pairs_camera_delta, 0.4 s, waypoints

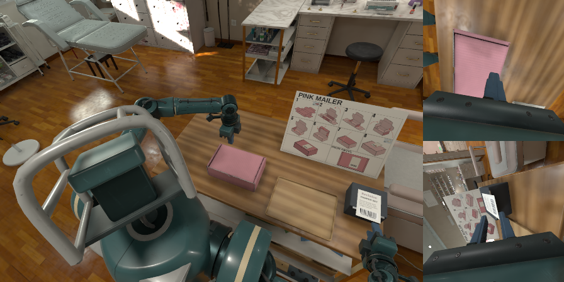R 529 294 718, 45 -34 82, -10 90 43, 26. L 87 0 984, 10 65 75, 45 -70 55, 0. Base. Camera 897, -10 -66 -74

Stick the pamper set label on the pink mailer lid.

R: position x=+11 y=+4 z=+29 rotation rx=+11.3 ry=+3.0 rz=-5.1 | L: position x=+0 y=+0 z=+0 grip=+1 | base forward=+0 left=+0 turn_left=+0.0
